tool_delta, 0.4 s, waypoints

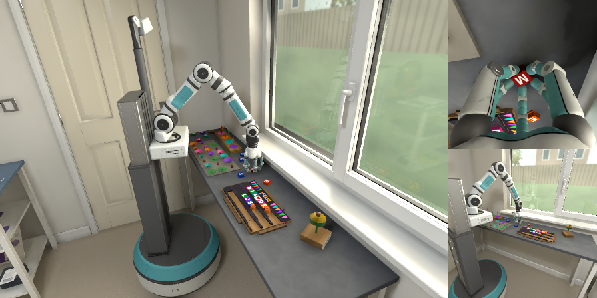R 132 758 1322, 0 100 0, 74 0 -67, 31, tips 0 -23 147, 23 -7 147, 14 20 147, -14 19 147, -23 -7 147. Base. Camera 776, -2 42 91, 100 6 0

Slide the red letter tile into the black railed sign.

R499501489500500500484t500509495i489503494m495492495r507491494l511504494 B500500500
